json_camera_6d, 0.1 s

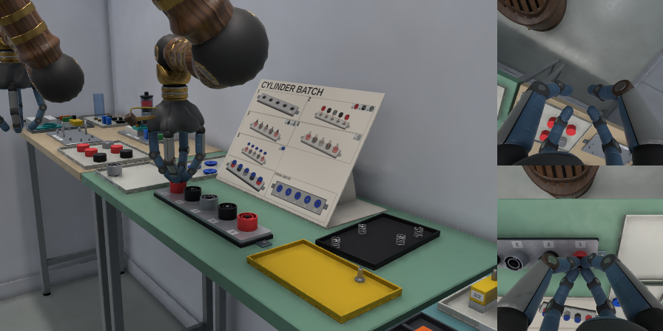R -168 22 1123, 0 97 26, 15 -26 95, 10, tips 0 -14 178, 15 0 178, 0 16 178, -15 0 178. L -669 -118 1374, -1 97 25, -93 9 -35, 47, tips 0 33 179, 33 0 179, 0 -34 179, -34 0 179. Base. Camera 371, 1 -97 -26
{"right": {"position": [-0.168, 0.022, 1.123], "rotation": [-0.989, -0.041, 0.145, 0.151, -0.258, 0.954], "gripper": 0.010, "thumb": [0.000, -0.014, 0.178], "index": [0.015, 0.000, 0.178], "middle": [0.000, 0.016, 0.178], "ring": [-0.015, 0.000, 0.178]}, "left": {"position": [-0.669, -0.118, 1.374], "rotation": [0.363, 0.240, -0.900, -0.932, 0.086, -0.353], "gripper": 0.047, "thumb": [0.000, 0.033, 0.179], "index": [0.033, 0.000, 0.179], "middle": [0.000, -0.034, 0.179], "ring": [-0.034, 0.000, 0.179]}, "base": [0.000, 0.000, 0.000]}

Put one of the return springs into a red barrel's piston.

{"right": {"position": [-0.168, 0.022, 1.123], "rotation": [-0.989, -0.041, 0.145, 0.151, -0.258, 0.954], "gripper": 0.000, "thumb": [0.000, -0.014, 0.177], "index": [0.014, 0.000, 0.177], "middle": [0.000, 0.015, 0.177], "ring": [-0.014, 0.000, 0.177]}, "left": {"position": [-0.669, -0.118, 1.374], "rotation": [0.363, 0.242, -0.900, -0.932, 0.085, -0.353], "gripper": 0.047, "thumb": [0.000, 0.033, 0.178], "index": [0.033, 0.000, 0.179], "middle": [0.000, -0.033, 0.179], "ring": [-0.034, 0.000, 0.179]}, "base": [0.000, 0.000, 0.000]}
